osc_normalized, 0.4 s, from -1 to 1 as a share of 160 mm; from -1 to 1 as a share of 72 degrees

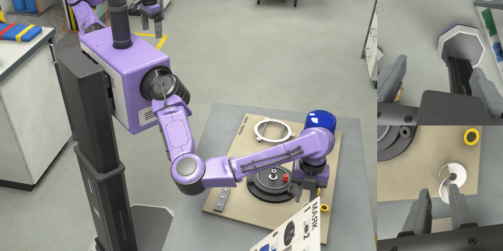R 234 -675 964, 0 0 -100, 63 -78 0, 28. L 323 274 1115, 0 0 -100, 0 -100 0, 94. Base. Camera -491 -1148 1864, 45 65 -61, 81 -59 -3

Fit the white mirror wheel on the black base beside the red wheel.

[-0.001, -0.012, -0.028, 0.004, -0.001, -0.006, 0.41, 0.000, 0.000, 0.000, 0.000, 0.000, 0.000, -1.00, 0.000, 0.000, 0.000]
